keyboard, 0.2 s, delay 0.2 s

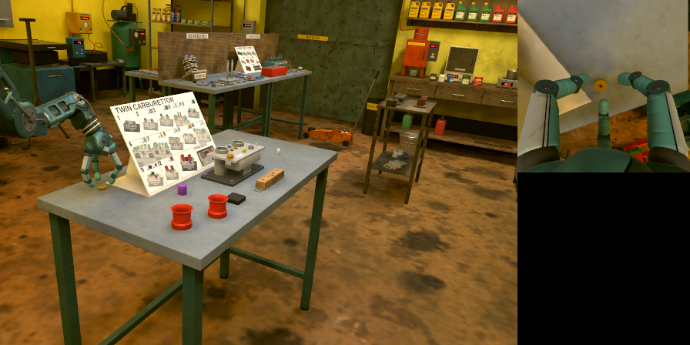R -465 504 1203, 0 100 0, -100 0 -7, 50, tips 0 -33 152, 29 17 153, -29 16 153. Base. Camera 545, 2 35 94, 100 -7 0

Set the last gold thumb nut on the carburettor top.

-
